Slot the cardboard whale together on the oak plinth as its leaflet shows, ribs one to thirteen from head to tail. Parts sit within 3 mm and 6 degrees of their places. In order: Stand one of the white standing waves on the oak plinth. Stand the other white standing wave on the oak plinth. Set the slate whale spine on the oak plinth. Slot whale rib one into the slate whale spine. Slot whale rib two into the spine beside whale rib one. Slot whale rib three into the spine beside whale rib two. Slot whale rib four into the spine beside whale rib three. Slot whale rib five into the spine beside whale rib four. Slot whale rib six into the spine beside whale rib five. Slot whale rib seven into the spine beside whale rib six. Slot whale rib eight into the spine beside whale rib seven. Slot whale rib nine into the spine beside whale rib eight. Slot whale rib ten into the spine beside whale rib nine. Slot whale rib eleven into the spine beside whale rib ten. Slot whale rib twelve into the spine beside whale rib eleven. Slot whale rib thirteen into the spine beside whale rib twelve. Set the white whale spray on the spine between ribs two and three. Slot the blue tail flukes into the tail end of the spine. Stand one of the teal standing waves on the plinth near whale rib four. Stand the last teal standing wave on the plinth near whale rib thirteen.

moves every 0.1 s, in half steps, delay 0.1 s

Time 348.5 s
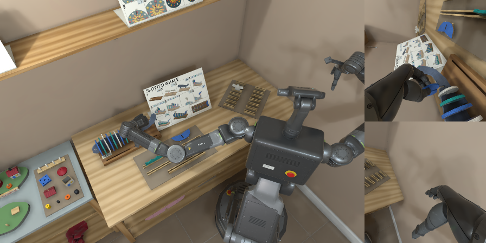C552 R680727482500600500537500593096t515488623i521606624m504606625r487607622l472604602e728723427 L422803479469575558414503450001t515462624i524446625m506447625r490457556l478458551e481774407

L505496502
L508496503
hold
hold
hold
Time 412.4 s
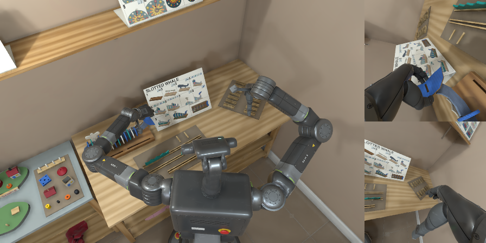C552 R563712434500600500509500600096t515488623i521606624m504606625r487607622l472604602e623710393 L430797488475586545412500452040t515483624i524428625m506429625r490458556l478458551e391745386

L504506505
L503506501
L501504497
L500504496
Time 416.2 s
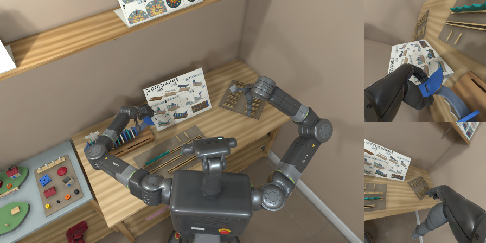C552 R563712434500600500509500600096t515488623i521606624m504606625r487607622l472604602e623710393 L429800490479589540410499456040t515483624i524428625m506430625r490457555l478458551e393747389

L501496502486500492500
L500494500484500491500
L500496500484500491500
L499496503484500491500
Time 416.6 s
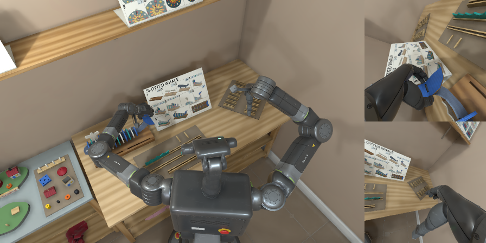C552 R563712434500600500509500600096t515488623i521606624m504606625r487607622l472604602e623710393 L429800490485594530410499456040t515484624i524428625m506430625r490457555l478458551e396747394

L499496503486500492500
L502498495505500502500
L504498494511500506500
hold
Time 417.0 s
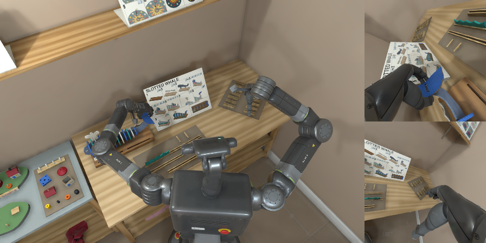C552 R563712434500600500509500600096t515488623i521606624m504606625r487607622l472604602e623710393 L429800491486595527410500456040t515484624i524428625m506430625r490457555l478458551e396747394

hold
hold
hold
Lt499488499i500505499
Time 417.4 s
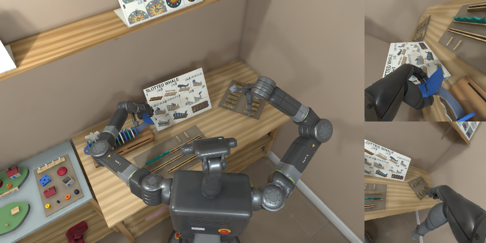C552 R563712434500600500509500600096t515488623i521606624m504606625r487607622l472604602e623710393 L429800490486595528410500456040t515484624i524428625m506430625r490457555l478458551e396747394

hold
hold
hold
L501496497497500499500
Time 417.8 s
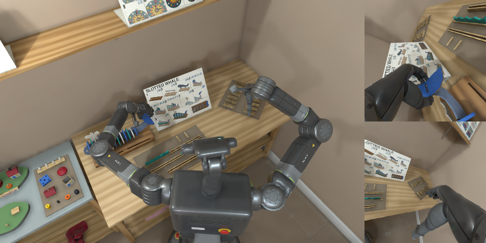C552 R563712434500600500509500600096t515488623i521606624m504606625r487607622l472604602e623710393 L429800490486595528410500456040t514484624i524428625m506430625r490457555l478458551e396747394

L499494498494498496500
L500494500491498493500
L499494503489498494500t501487498i499505499
L501496502489500494500
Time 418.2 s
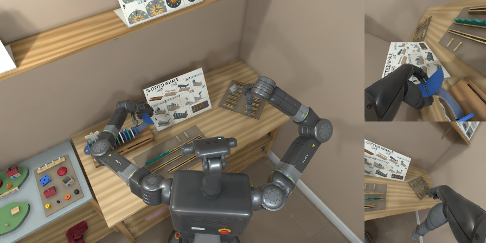C552 R563712434500600500509500600096t515488623i521606624m504606625r487607622l472604602e623710393 L429799490489596524411501455040t514484624i524429625m506430625r490457555l478458551e398747396

L502494499489500494500
L501496497
hold
L502498499
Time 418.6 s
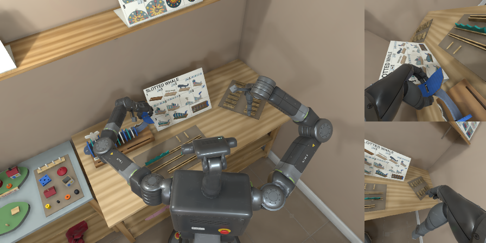C552 R563712434500600500509500600096t515488623i521606624m504606625r487607622l472604602e623710393 L429799491492598518411501455040t514484624i523428625m506430625r490457555l478458551e400748398

hold
L502498499
L500498500497500499500
hold
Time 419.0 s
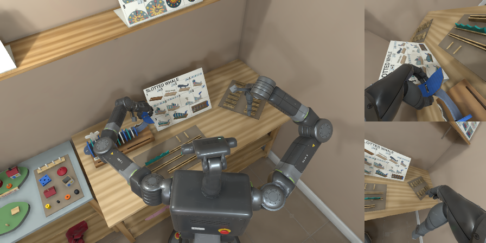C552 R563712434500600500509500600096t515488623i521606624m504606625r487607622l472604602e623710393 L429799491492598517411501455040t514484624i523428625m506430625r490457555l478458551e400748398

L502498499497500499500
L501500497497500499500
L501500497497500497500
L501500497497500499500
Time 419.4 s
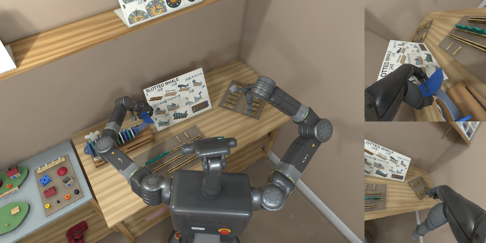C552 R563712434500600500509500600096t515488623i521606624m504606625r487607622l472604602e623710393 L429800491493599516411501455040t514484624i523428625m506430625r490457555l478458551e401748399

L502498499
hold
hold
hold
L501498497497500499500
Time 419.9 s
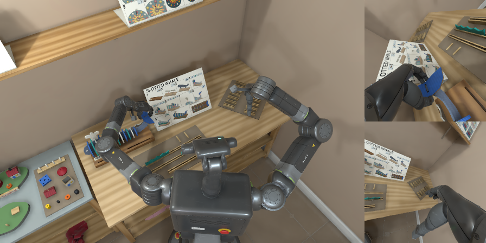C552 R563712434500600500509500600096t515488623i521606624m504606625r487607622l472604602e623710393 L429800491493599515411501455040t514483624i523428625m506430625r490457555l478458551e401748400

L502498499493498498500
L501498502490498495500
L501500502490498495500
L500500500489500494500
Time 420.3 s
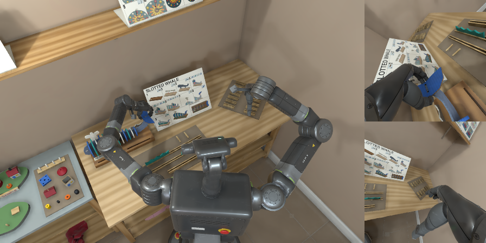C552 R563712434500600500509500600096t515488623i521606624m504606625r487607622l472604602e623710393 L429800491496600509411500454039t515483624i523428625m506430625r490457555l478458551e404748402

L500500500490500495500
L500498500490500495500
L502500499492500497500
L501500497494500496500
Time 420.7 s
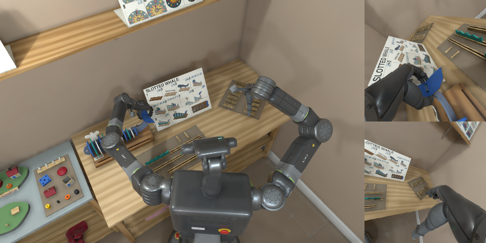C552 R563712434500600500509500600096t515488623i521606624m504606625r487607622l472604602e623710393 L429801491499600502411500454039t515483624i523428625m506429625r490457555l478458551e408748406

L501502497495500498500t502488498
L502502495
L504504494500500500500
L503504492503500501500
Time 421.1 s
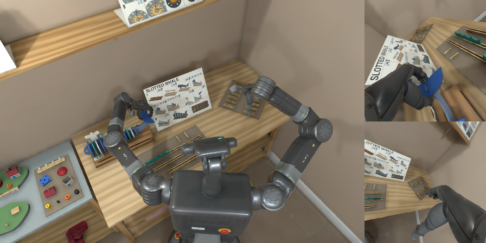C552 R563712434500600500509500600096t515488623i521606624m504606625r487607622l472604602e623710393 L429802491501600500411500454040t516483624i523428625m506430625r490457555l478458551e409749406

L504504494
L504502494503500501500
L502502495503500501500
hold
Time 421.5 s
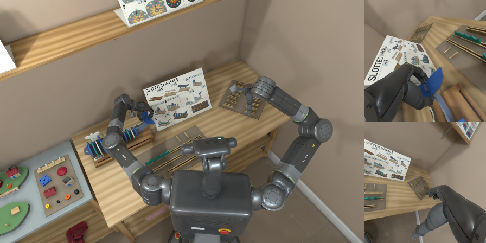C552 R563712434500600500509500600096t515488623i521606624m504606625r487607622l472604602e623710393 L429803490500600501411501454040t516483624i523428625m506430625r490457555l478458551e408749405

L501500497
hold
hold
hold
Lt500491499i500504500m500505499
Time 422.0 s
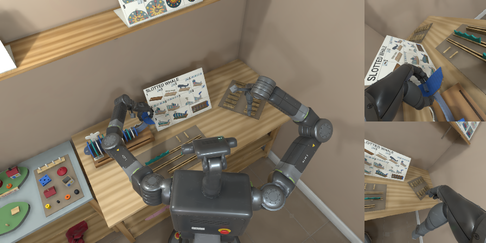C552 R563712434500600500509500600096t515488623i521606624m504606625r487607622l472604602e623710393 L429803490500600502411501454040t516483624i523428625m506430625r490457555l478458551e407749405

Lt500497500i500501500m500501500
L502496499t500501500i500499500m500499500
L502492499t500501500m500499500
L502490499t500502500i500498500m500498500
